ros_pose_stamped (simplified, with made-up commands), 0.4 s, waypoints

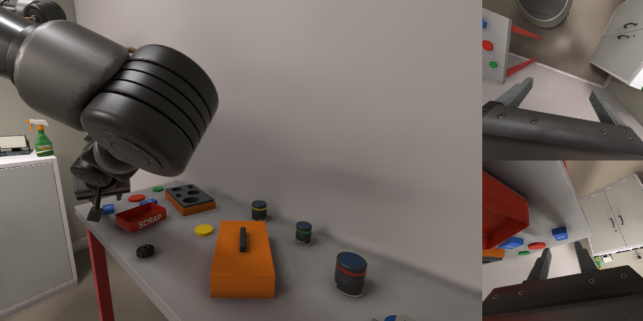R 383 -124 49, 34 70 -63, -90 43 0, 46. L 478 290 316, 0 0 -100, 0 100 0, 110. Base. Camera 107 -760 289, 80 55 -22, 57 -82 1
right_pose: {position: {x: 0.3828, y: -0.1244, z: 0.0488}, orientation: {x: -0.483, y: 0.763, z: 0.228, w: 0.364}}
right_gripper: {position: 0.0458}
left_pose: {position: {x: 0.4777, y: 0.2899, z: 0.3161}, orientation: {x: 0.000, y: -1.000, z: 0.000, w: 0.001}}
left_gripper: {position: 0.1100}
base: {forward: 0.0000, left: 0.0000, turn_left: 0.000}

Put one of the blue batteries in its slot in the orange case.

right_pose: {position: {x: 0.3823, y: -0.1250, z: 0.0185}, orientation: {x: -0.483, y: 0.763, z: 0.229, w: 0.364}}
left_pose: {position: {x: 0.4778, y: 0.2898, z: 0.3162}, orientation: {x: 0.000, y: -1.000, z: 0.000, w: 0.001}}
